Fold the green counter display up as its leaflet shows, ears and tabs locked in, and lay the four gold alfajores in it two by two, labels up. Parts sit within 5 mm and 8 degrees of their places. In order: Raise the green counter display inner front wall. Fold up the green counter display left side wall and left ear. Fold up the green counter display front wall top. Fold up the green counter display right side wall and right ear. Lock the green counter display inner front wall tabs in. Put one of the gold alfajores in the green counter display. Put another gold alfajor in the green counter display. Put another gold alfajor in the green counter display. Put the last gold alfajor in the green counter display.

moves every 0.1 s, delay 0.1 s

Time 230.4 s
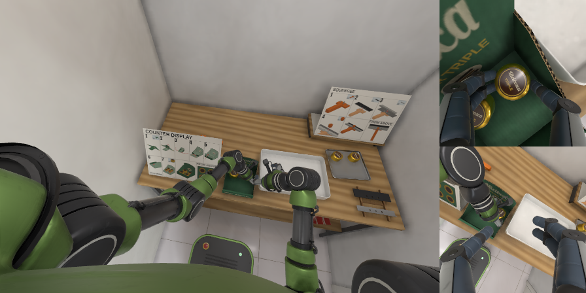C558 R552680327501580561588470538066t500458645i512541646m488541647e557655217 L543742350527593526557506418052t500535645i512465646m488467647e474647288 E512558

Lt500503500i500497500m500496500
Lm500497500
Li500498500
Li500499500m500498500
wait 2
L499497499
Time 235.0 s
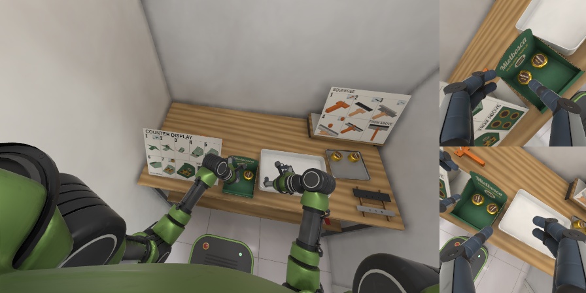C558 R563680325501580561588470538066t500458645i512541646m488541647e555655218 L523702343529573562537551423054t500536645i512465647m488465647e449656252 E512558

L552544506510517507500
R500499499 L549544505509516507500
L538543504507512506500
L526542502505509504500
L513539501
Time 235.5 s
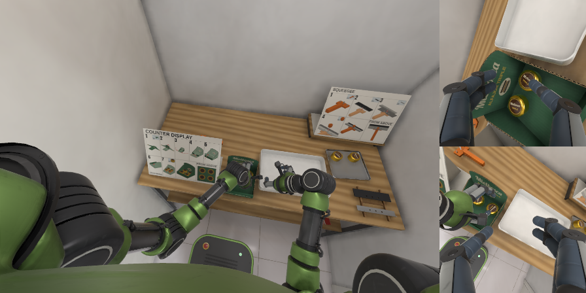C558 R563680325501580561588470538066t500458645i512541646m488541647e555655218 L543721346536568564514564425054t500536645i512465647m488465647e460655264 E512558

L505536500
L500530500
L499525500
L498516502
L498508502
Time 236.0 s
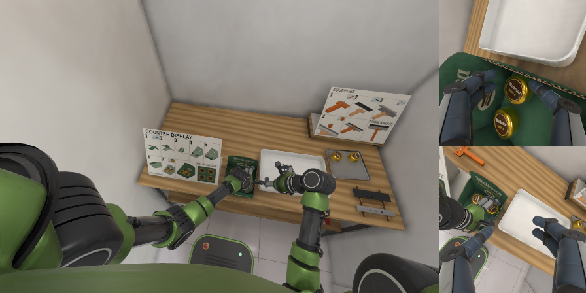C558 R563680325501580561588470538066t500458645i512541646m488541647e555655218 L547735347538567564509566426054t500536645i512465647m488465647e466654269 E512558

L498502503
L498500503
L497499503
L497499503
hold
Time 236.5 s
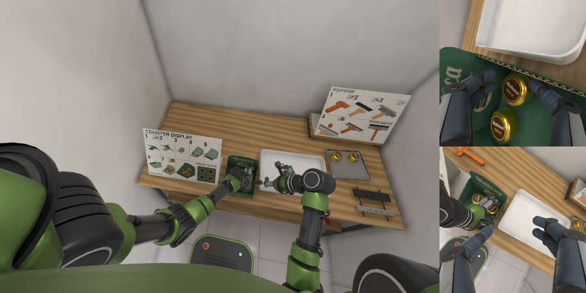C558 R563680325501580561588470538066t500458645i512541646m488541647e555655218 L546738348538567564509566426054t500536645i512465647m488465647e467653270 E512558

L499499500
L501498496
L502495493
L502486492
L499478494500499500500
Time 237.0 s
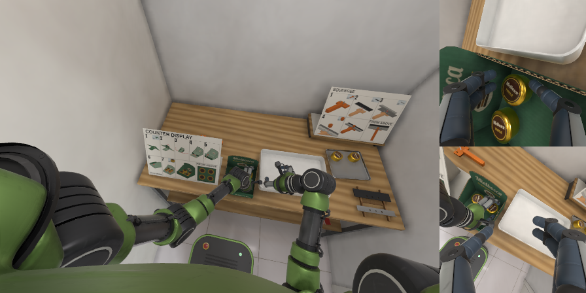C558 R563680325501580561588470538066t500458645i512541646m488541647e555655218 L546737347538567564509566426054t500536645i512465647m488465647e466654269 E512558

L486475498501497500500
L472480501500493500500
L461489505500490500500
L457498508500488500500
L460508510501487500500
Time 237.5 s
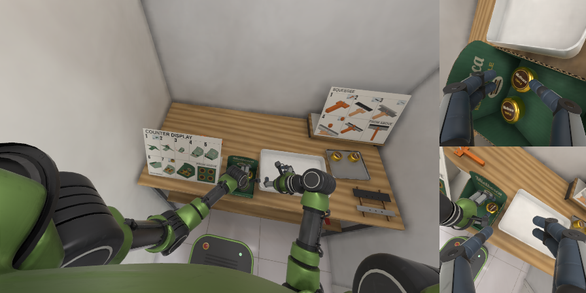C558 R563680325501580561588470538066t500458645i512541646m488541647e555655218 L540729347533567566514566426054t500536645i512465647m488465647e461655264 E512558

L468516511501488500500
L479520508501492500500
L488521505500495500500
L494514503
L497507502
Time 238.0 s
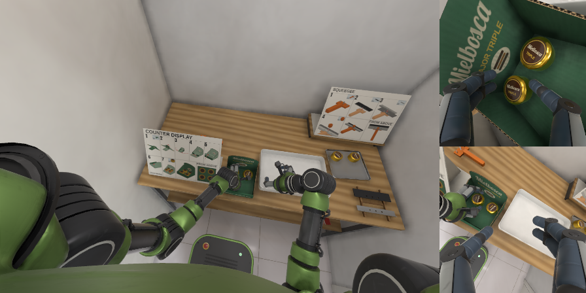C558 R563680325501580561588470538066t500458645i512541646m488541647e555655218 L527736352524567571525566429054t500536645i512465647m488465647e458656263 E512558

L497502502
L498500502
L497500502
L498500502
L498500501
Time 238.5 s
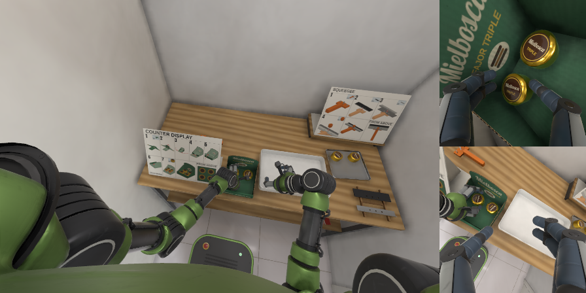C558 R563680325501580561588470538066t500458645i512541646m488541647e555655218 L526737353523567571525566429054t500536645i512465647m488465647e459655264 E512558

L499499500
L501498497
L503495494
L503486493
L501477494t500503500i500497500m500497500
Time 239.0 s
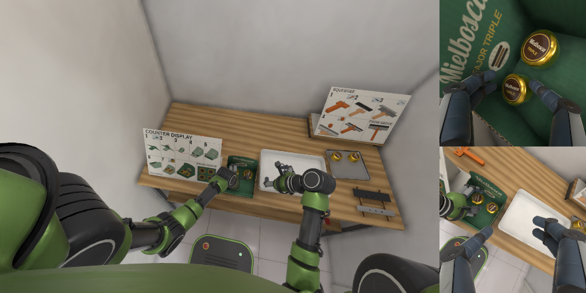C558 R563680325501580561588470538066t500458645i512541646m488541647e555655218 L527737352523567571525566429054t500536645i512465647m488465647e458656263 E512558

L494466492496498500500
L487459489492496499500
L478453486488493498500i500499500
L472448485487491496500t500504500i500496500m500496500
L466444484488489493500
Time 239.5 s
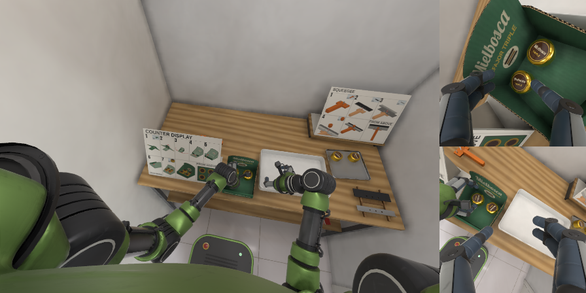C558 R563680325501580561588470538066t500458645i512541646m488541647e555655218 L523724349521572567528561426060t500539645i512462647m488462647e454656258 E512558

L461440485489487490500
L459437486491486488500
L458436487492486488500
L459438487493486488500
L461442488494487488500
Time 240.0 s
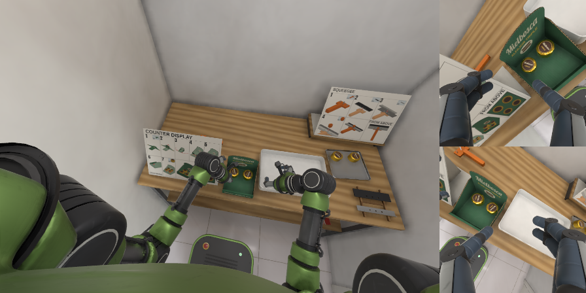C558 R563680325501580561588470538066t500458645i512541646m488541647e555655218 L508699343521578558548544424067t500542645i512459647m488459647e447656248 E512558

L468452490495489490500
L475463492496491493500
L485477495498494496500
hold
hold
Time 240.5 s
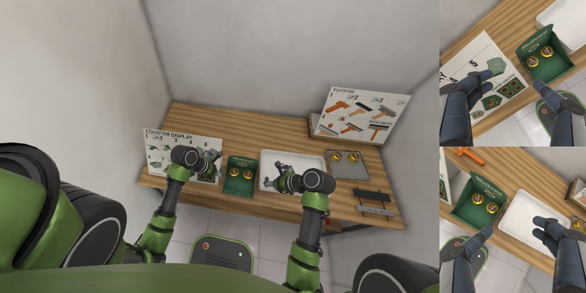C558 R563680325501580561588470538066t500458645i512541646m488541647e555655218 L496680339523580556564531430067t500542645i512459647m488459647e447655241 E512558

hold
hold
R499501499 L500502499
R499507499e500508500 L500508499e500508500
R500517499e500517500 L500517499e500517500
R500526499e500524499 L499525499e500524499
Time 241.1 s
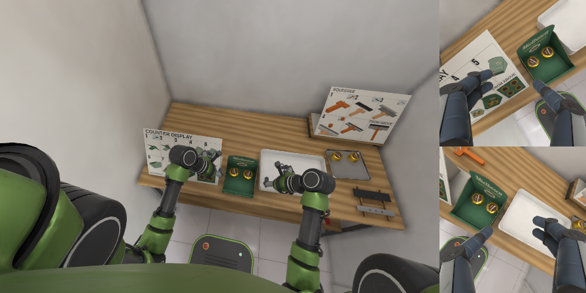C558 R563680325501580561588470538066t500458645i512541646m488541647e555655218 L495680339522580556565531430067t500542645i512459647m488459647e447655241 E512558

R500530499e500526499 L499530499e500526499
R500530499e500526499 L500530499e500526499
R500528499e500526499 L500528499e500526499
R500526498e500526500 L500525499e500526500
R499524498e500527500 L499524499e500527500
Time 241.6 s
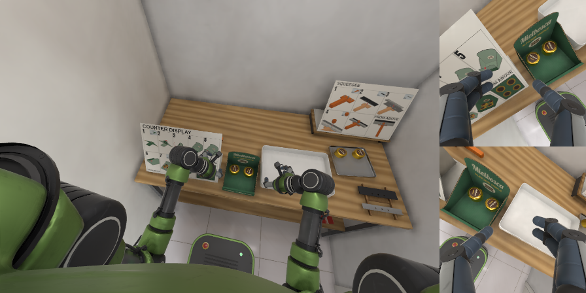C558 R563682325501580561588470538066t500458645i512541646m488541647e555655218 L495682339522580556565531430067t500542645i512459647m488459647e446655241 E512558

R499520499e501528502 L499520499e501528502
R499512499e501520502 L500512499e501520502
L500505499
R500501499
hold
